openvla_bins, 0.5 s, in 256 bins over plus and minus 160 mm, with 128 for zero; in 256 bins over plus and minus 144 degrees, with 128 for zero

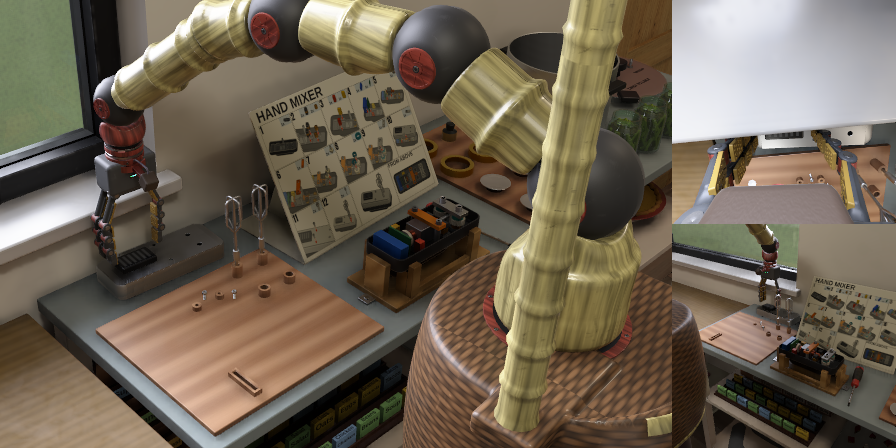R -360 32 1666, -5 83 55, 75 -34 57, 86. Base. Camera 1038, 5 -84 -55

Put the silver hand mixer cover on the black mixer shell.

128 142 137 128 128 128 165 128 128 128
